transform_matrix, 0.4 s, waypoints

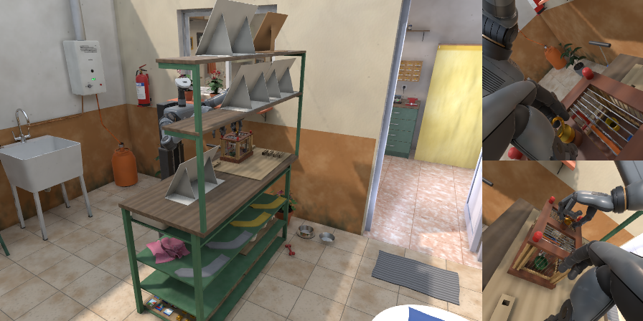R 467 -80 1174, 0 0 -100, 21 98 -1, 70, tips 16 3 124, 28 90 125, 6 90 125, -13 40 66. L 474 172 1147, 0 1 -100, 98 -21 0, 34, tips 16 -22 123, 26 -72 125, 6 -72 125, -13 -40 67. Base. Camera 1816 -1952 1857, -49 80 -36, 85 52 0
right matrix: -0.978 0.206 -0.004 0.467 0.206 0.978 -0.004 -0.080 0.003 -0.005 -1.000 1.174; gripper: 0.070; thumb: 0.016 0.003 0.124; index: 0.028 0.090 0.125; middle: 0.006 0.090 0.125; ring: -0.013 0.040 0.066
left matrix: 0.211 0.977 0.005 0.474 0.977 -0.211 0.010 0.172 0.011 0.003 -1.000 1.147; gripper: 0.034; thumb: 0.016 -0.022 0.123; index: 0.026 -0.072 0.125; middle: 0.006 -0.072 0.125; ring: -0.013 -0.040 0.067
base: 0.000 0.000 0.000

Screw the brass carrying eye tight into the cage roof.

right matrix: -0.979 0.205 0.002 0.467 0.205 0.979 -0.002 -0.080 -0.003 -0.001 -1.000 1.174; index: 0.027 0.090 0.125
left matrix: -0.579 0.815 0.004 0.473 0.815 0.579 0.006 0.173 0.002 0.007 -1.000 1.147; thumb: 0.017 -0.022 0.123; middle: 0.006 -0.071 0.124
base: 0.001 0.000 0.001
